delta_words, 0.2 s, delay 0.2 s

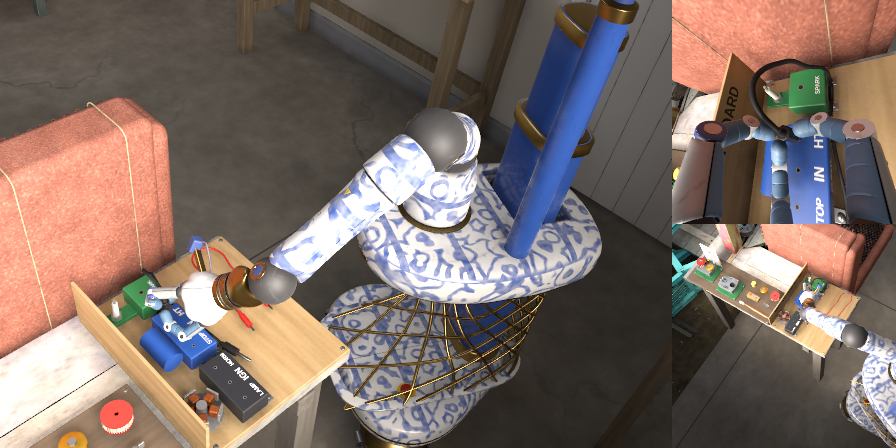R -191 993 777, -74 63 22, 67 70 24, 17, tips 0 -17 132, 19 8 133, -12 1 130. Camera 1787, 8 70 71, 99 -11 0

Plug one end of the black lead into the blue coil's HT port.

R right 1 up 6 away 3 tipnear 5 tipright 17 open 12t500495500i501503499m492509502
